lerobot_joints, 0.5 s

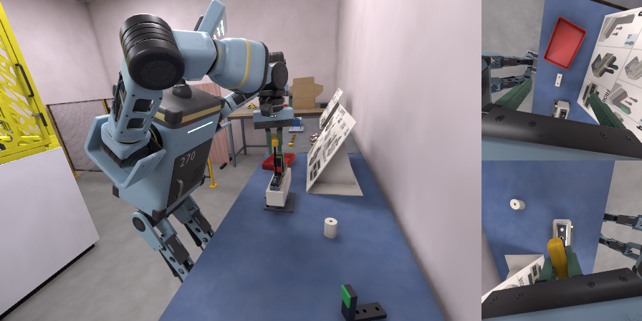R joints 157 19 -118 100 -52 75 138, 454 -68 219, 1 0 -100, -95 -31 0, 17. L joints 144 56 -88 118 118 -105 -20, 383 253 272, 0 -1 -100, 100 6 0, 110. Torso joints 426. Base. Camera 614 -677 430, -39 85 -35, 92 38 -10
{"right_j1.pos": 157.0, "right_j2.pos": 18.6, "right_j3.pos": -117.9, "right_j4.pos": 99.5, "right_j5.pos": -51.5, "right_j6.pos": 75.0, "right_j7.pos": 137.7, "right_grip.pos": 16, "left_j1.pos": 144.5, "left_j2.pos": 56.0, "left_j3.pos": -88.0, "left_j4.pos": 118.0, "left_j5.pos": 118.3, "left_j6.pos": -104.7, "left_j7.pos": -20.3, "left_grip.pos": 100, "t1.pos": 426.1, "forward.pos": 0.0, "left.pos": 0.0, "turn_left.pos": 0.0}

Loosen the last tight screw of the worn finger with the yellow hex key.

{"right_j1.pos": 155.1, "right_j2.pos": 19.4, "right_j3.pos": -116.0, "right_j4.pos": 100.0, "right_j5.pos": -53.7, "right_j6.pos": 75.8, "right_j7.pos": 136.2, "right_grip.pos": 0, "left_j1.pos": 144.5, "left_j2.pos": 56.0, "left_j3.pos": -87.9, "left_j4.pos": 117.9, "left_j5.pos": 118.3, "left_j6.pos": -104.7, "left_j7.pos": -20.3, "left_grip.pos": 100, "t1.pos": 425.9, "forward.pos": 0.0, "left.pos": 0.0, "turn_left.pos": 0.0}
